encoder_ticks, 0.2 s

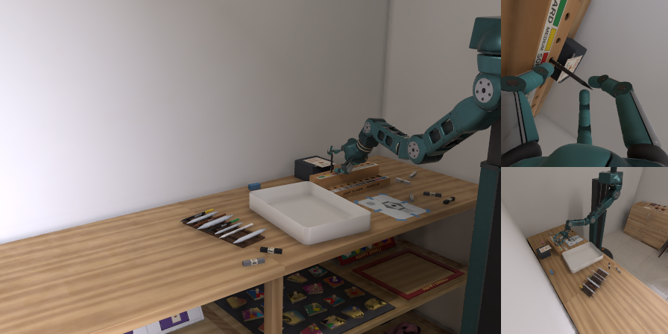R joints 104 44 56 7 -69 -14, -50 -706 144, -1 -95 -32, 1 -32 95, 46, tips 0 -61 152, 14 8 153, -14 8 153. Torso joints 667. Base. Camera 1454 785 747, -57 -77 -30, -80 60 0
3231,2544,2681,2124,1267,1885,46,0,-61,152,14,8,153,-14,8,153,667,0,0,2048

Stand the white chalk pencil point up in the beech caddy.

3224,2514,2799,2076,1158,1838,46,0,-61,153,14,8,153,-14,8,153,667,0,0,2048
